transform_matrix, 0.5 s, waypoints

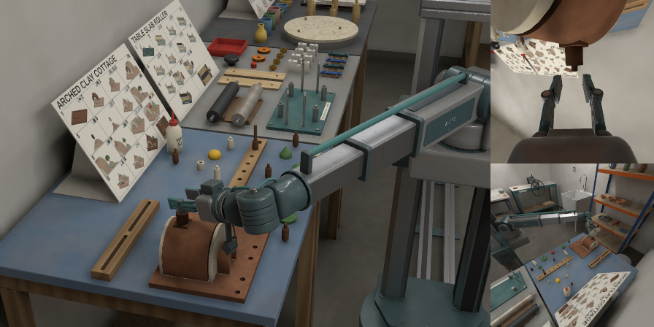R 616 -583 172, -45 -83 -32, 88 -48 0, 37. Base. Camera 1691 -149 942, -83 -23 -51, -27 96 0
matrix: 0.156 0.877 -0.455 0.616 0.276 -0.481 -0.832 -0.583 -0.948 0.005 -0.317 0.172; gripper: 0.037
base: 0.000 0.000 0.000

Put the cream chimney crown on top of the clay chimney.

matrix: 0.536 0.778 -0.327 0.449 0.523 -0.611 -0.595 -0.626 -0.663 0.148 -0.734 0.165
